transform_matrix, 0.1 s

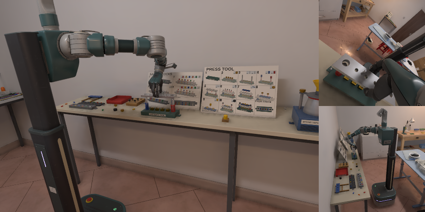R 466 -330 138, 0 2 -100, -100 -2 0, 46, tips 16 17 124, 24 78 126, 6 78 125, -10 43 56, -22 41 51. Base. Camera -623 -864 457, 85 42 -31, 42 -91 -8
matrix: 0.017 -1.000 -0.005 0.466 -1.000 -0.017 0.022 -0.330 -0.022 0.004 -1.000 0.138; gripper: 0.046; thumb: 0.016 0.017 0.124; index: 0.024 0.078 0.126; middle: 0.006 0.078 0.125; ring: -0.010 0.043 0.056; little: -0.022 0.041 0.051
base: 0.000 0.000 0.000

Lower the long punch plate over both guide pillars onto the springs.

matrix: 0.017 -1.000 -0.004 0.465 -1.000 -0.017 0.022 -0.330 -0.022 0.004 -1.000 0.134; gripper: 0.031; thumb: 0.019 0.052 0.115; index: 0.023 0.059 0.122; middle: 0.006 0.060 0.120; little: -0.021 0.041 0.051
